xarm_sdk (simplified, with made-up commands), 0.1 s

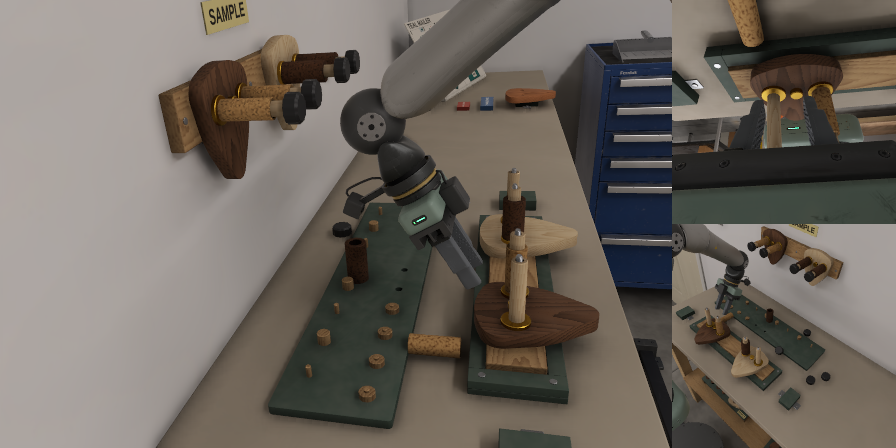R 457 125 115, -51 0 -86, -1 -100 0, 39. Base. Camera 430 763 482, 27 -87 -42, -96 -26 -9
arm.set_servo_cartesian([457.3, 124.7, 114.7, -180.0, 30.7, -0.4])
arm.set_gripper_position(304)
base.move(0.0, 0.0, 0.0)

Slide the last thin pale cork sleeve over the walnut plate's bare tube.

arm.set_servo_cartesian([477.3, 139.6, 87.4, -180.4, 40.5, -1.6])
base.move(0.0, -0.2, 0.0)
